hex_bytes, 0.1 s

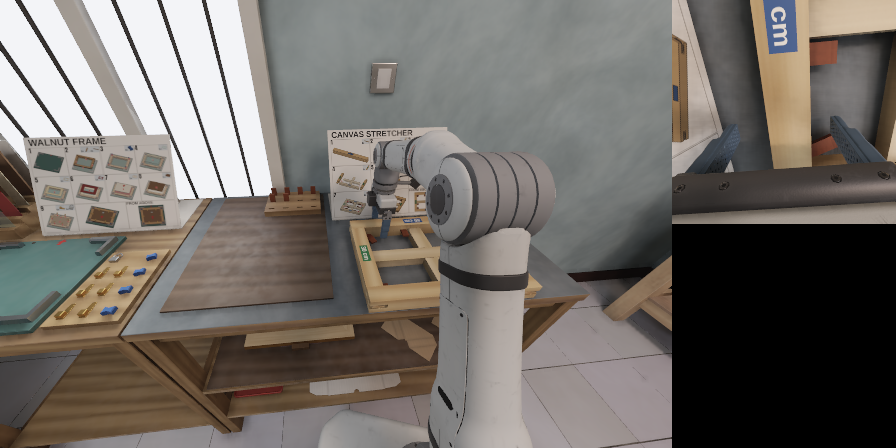R 139 430 578, 0 100 -1, 10 -1 -99, 98. Base. Camera 461, 0 60 80, 100 0 0

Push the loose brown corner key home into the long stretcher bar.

8008008008008008001B6800800800
